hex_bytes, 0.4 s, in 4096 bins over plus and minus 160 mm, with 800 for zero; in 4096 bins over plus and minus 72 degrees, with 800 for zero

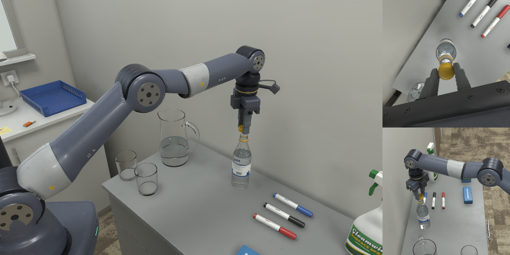R 161 460 792, 0 100 0, 21 0 -98, 31. Camera 704, -1 50 87, 100 2 0

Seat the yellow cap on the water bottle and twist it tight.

83280A8AB800800800D12
